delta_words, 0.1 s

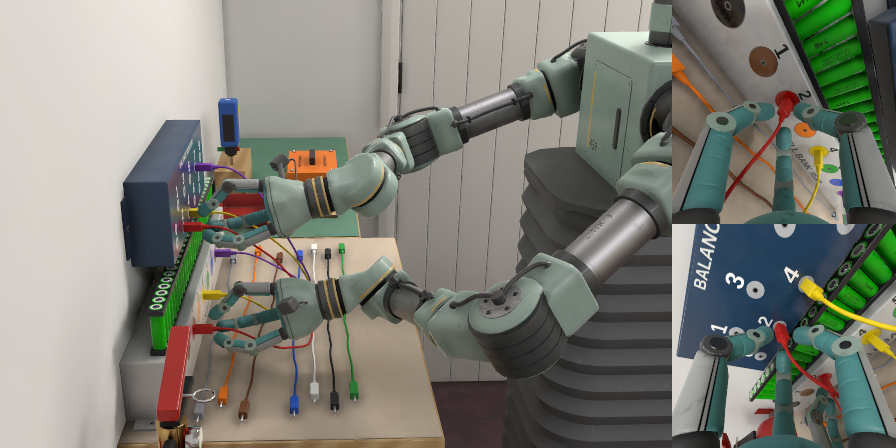R -187 439 1113, -97 24 -3, 24 97 1, 24, tips 0 -21 147, 17 10 147, -17 10 147. L -169 575 1047, -97 25 -3, -25 -97 -1, 24, tips 0 20 147, 17 -10 147, -17 -10 147. Base. Camera 635, 0 37 93, 100 0 0

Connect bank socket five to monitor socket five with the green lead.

R right 13 up 8 away 1 tipright 3 open 2t500499500i501501500m499501500 L right 13 up 9 away 1 tipright 3 open 3t500501500i501499500m499499500 B500500500
